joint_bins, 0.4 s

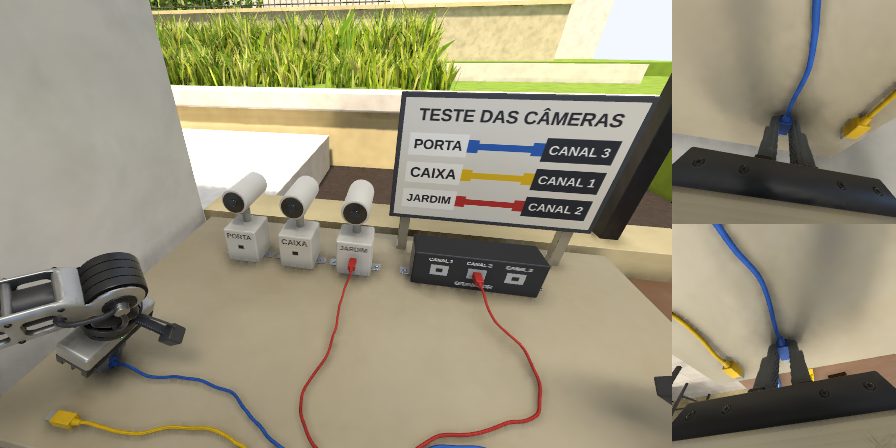R joints 32 88 -49 115 -118 88 -55, 323 -491 17, -3 -38 -92, 100 -9 0, 15. L joints 62 67 -77 113 -128 99 -56, 402 399 17, 9 48 -88, -98 18 0, 15. Torso joints 385. Base. Camera 130 7 442, 86 6 -50, 8 -100 0

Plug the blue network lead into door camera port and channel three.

136 134 137 138 134 134 103 0 139 133 134 137 133 131 101 0 128 128 128 128
